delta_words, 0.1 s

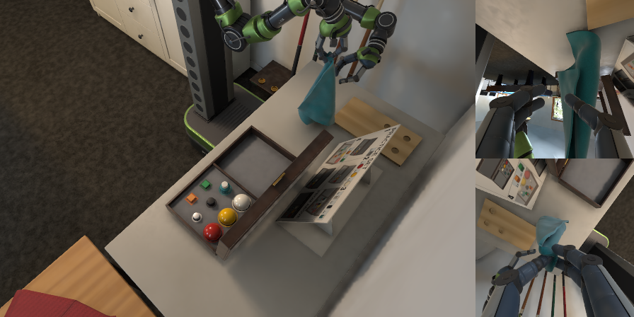R 267 758 818, 0 100 0, -99 0 12, 0, tips 0 -12 144, 12 4 147, -12 3 147. L 363 937 904, -80 54 -27, 32 0 -95, 29, tips 0 24 146, 12 -22 147, -12 -23 147. Base. Camera 1120, -2 86 50, 100 3 0

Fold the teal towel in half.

R right 0t500519491i500484491m500484492 L down 6 near 33 tipaway 1 cw 7 tipright 5 open 3t500502500i500498500m500498500 B500500500
